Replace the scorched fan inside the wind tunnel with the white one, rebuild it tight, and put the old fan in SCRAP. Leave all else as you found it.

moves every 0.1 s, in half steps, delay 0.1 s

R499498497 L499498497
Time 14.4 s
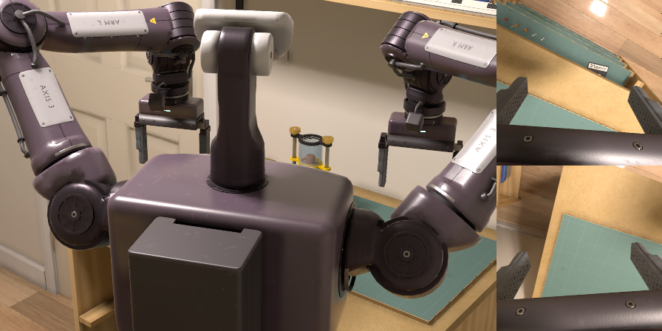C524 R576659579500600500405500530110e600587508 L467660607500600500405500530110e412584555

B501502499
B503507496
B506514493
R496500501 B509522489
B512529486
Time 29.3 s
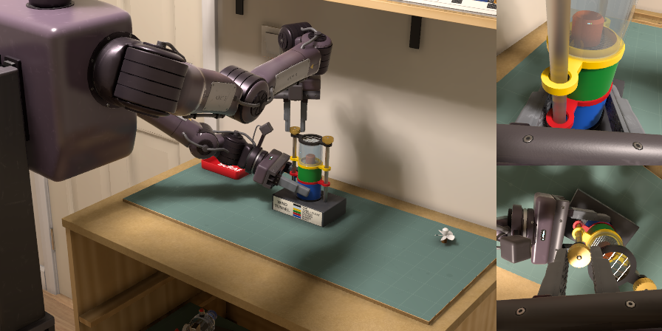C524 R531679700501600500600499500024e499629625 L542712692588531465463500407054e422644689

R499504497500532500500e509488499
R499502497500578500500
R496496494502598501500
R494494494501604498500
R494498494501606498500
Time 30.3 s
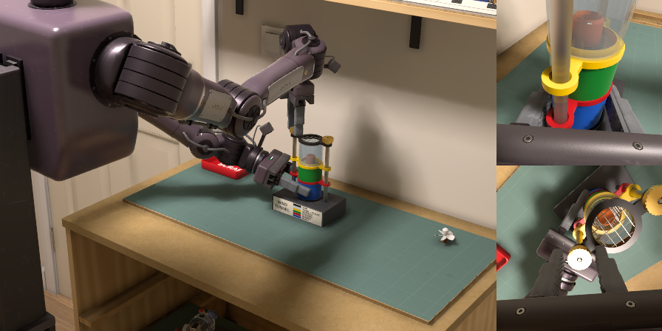C524 R531680700500600500507500400034e493640623 L542712692588531464462500407054e422644689

R497498497498604499500
R499498497500598500481
R499498496501566498500
R498500495500522500500
R499500497500466500500
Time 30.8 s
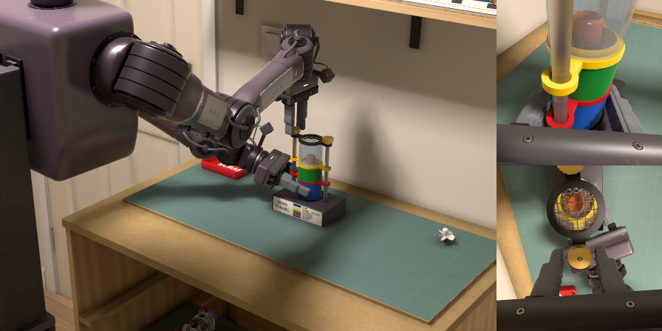C524 R531680700500600500434500425034e491644622 L542712692588531464462500407054e422644689

R499498497500422500500
R497498497500400500500e511480506
R497498497500394500500
R497498497500394500500
R499496497502394501500 L497496497
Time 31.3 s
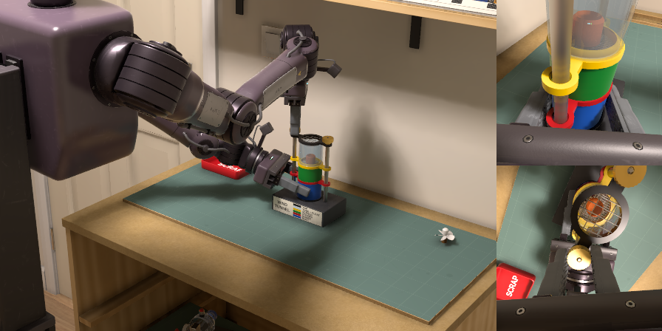C524 R531680700500600499507499400024e493639623 L542712692588531464462500407054e422644689

R499496497502396501500
R499496497500394500500
R499496497500394500500
R499496497500396500500
R499496497500394500500e527456501
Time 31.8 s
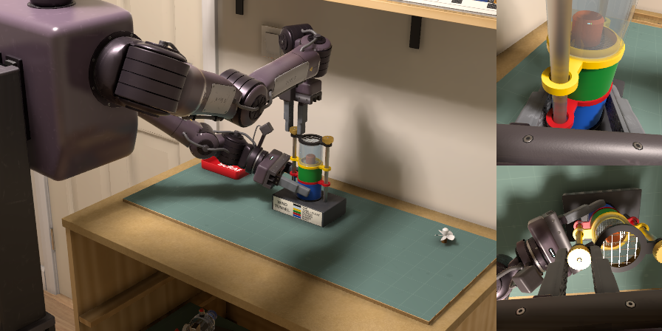C524 R531680700500600500584500445023e498632625 L542712692588531464463500407054e422644689

R499496497500400500510
R499496497502434501500
R499496497502472501500
R498496495500492500500
hold
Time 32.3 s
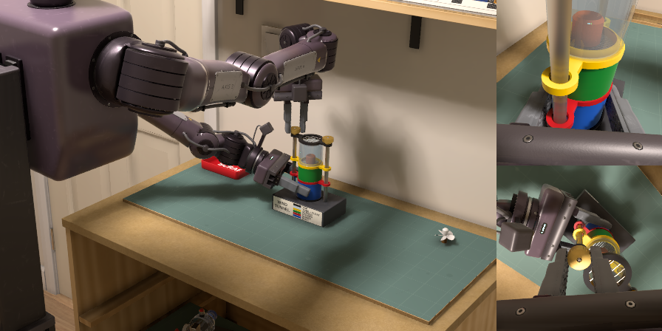C524 R531680701500600500599500514023e502624625 L542712692588531464463500407054e422644689

R498498495
hold
hold
hold
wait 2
R494498492
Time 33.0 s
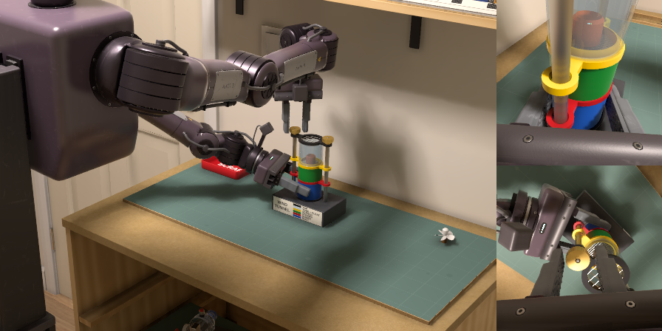C524 R531680701500600500599500514033e502624625 L542712692588531464462500407054e422644689

hold
R494496492
hold
hold
R494498494500542500500
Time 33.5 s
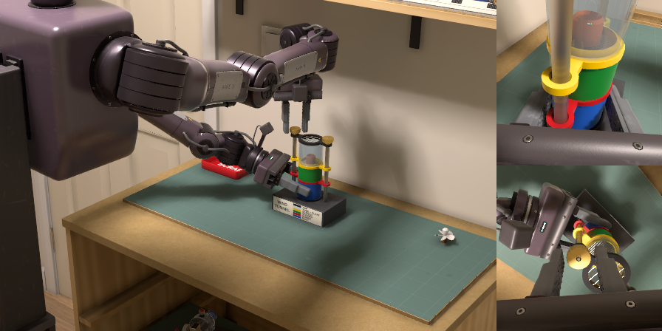C524 R531680700500600500599500514033e502624625 L542712692588531464462500407054e422644689

R494498494500584500500e485530499
R494498494500600500500
R494498494501604498500
R496498494501606498500
R496498494500606500500
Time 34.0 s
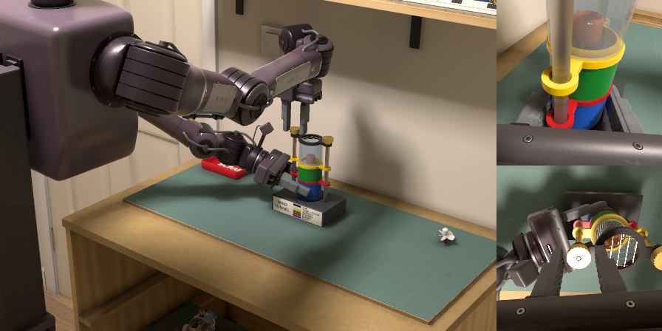C524 R531680700500600500571500429033e496634625 L542712692588531464462500407054e422644689

R498496495500606500500
R497498497500604500500
R497498497500604500500
R497498497501604498500
R497498497499604497500
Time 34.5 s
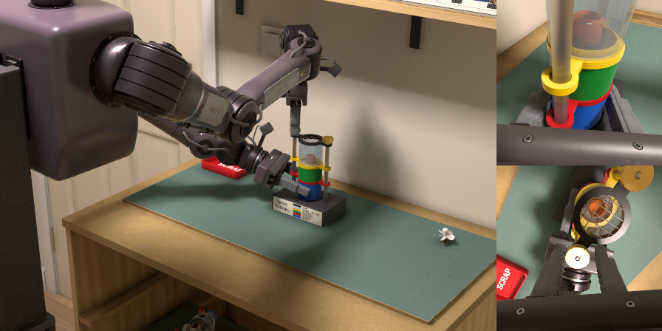C524 R531680700500600500486500401033e492641623 L542712692588531464462500407054e422644689

R498498495500598500482
R499498496500566500500
hold
R499498497500466500500
R497498497500420500500
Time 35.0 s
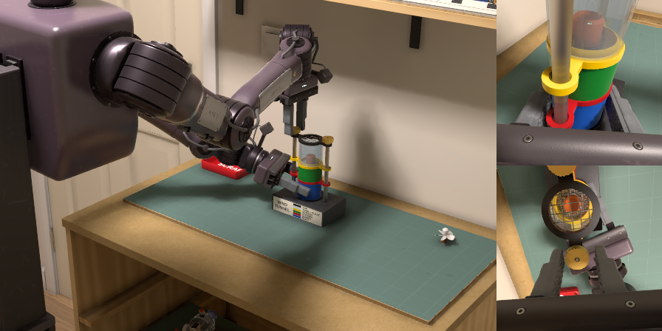C524 R531680700500600500442500419027e491644622 L542712692588531464462500407054e422644689

R495498496500400500500
R494498494499394502500
R494498494499392502500
R494498494500392500500
R494498494500392500500
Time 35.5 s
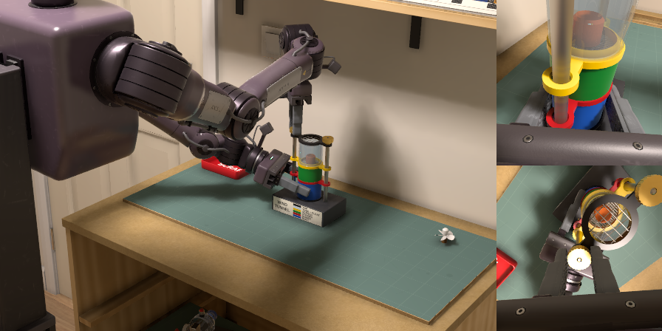C524 R531680700500600500526500403024e493639624 L542712692588531464462500407054e422644689

R494498494499392502500e525460507
R494498494499390502500
R494498492499390502500
R494498492500392500500
R494498492500400500510
